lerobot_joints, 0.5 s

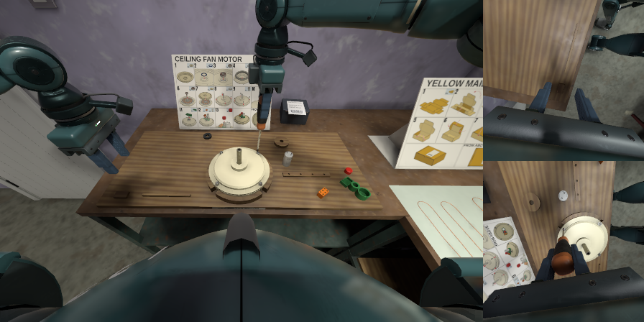R joints 117 16 -110 76 119 -85 140, 511 -60 225, 0 2 -100, -100 -7 0, 29. L joints 131 69 -123 121 105 -87 -42, 370 301 174, 1 -1 -100, -100 0 -1, 46. Torso joints 387. Base. Head 0 48. Camera 107 0 463, 67 0 -74, 0 -100 0
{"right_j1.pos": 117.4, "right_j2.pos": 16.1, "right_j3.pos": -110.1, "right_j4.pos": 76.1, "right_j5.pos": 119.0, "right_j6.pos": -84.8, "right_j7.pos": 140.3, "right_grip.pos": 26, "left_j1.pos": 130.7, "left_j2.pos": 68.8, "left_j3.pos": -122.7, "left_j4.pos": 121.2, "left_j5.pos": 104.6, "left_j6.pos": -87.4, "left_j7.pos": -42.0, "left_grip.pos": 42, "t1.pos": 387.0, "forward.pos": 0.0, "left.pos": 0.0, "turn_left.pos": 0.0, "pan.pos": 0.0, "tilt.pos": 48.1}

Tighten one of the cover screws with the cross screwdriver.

{"right_j1.pos": 116.6, "right_j2.pos": 16.2, "right_j3.pos": -108.0, "right_j4.pos": 75.5, "right_j5.pos": 117.8, "right_j6.pos": -86.8, "right_j7.pos": 134.6, "right_grip.pos": 1, "left_j1.pos": 130.6, "left_j2.pos": 68.8, "left_j3.pos": -122.7, "left_j4.pos": 121.1, "left_j5.pos": 104.6, "left_j6.pos": -87.4, "left_j7.pos": -42.0, "left_grip.pos": 42, "t1.pos": 387.1, "forward.pos": 0.0, "left.pos": 0.0, "turn_left.pos": 0.0, "pan.pos": -0.1, "tilt.pos": 48.0}
